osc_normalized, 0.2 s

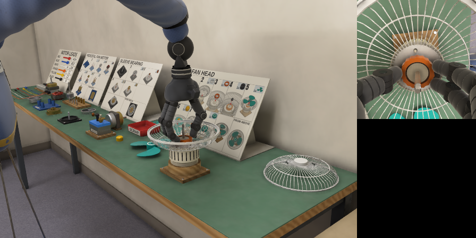R 669 -374 132, 1 0 -100, -100 -10 -1, 43, tips 0 -33 176, 15 32 178, -15 33 178. Base. Camera 278 -1352 490, 34 90 -28, 93 -37 -4

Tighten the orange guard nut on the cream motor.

[0.000, -0.005, -0.001, 0.008, 0.010, -0.567, 0.62, 0.000, 0.000, 0.000, 0.000, 0.000, 0.000, 0.000, 0.000, 0.000, 0.000, 0.000, 0.000]
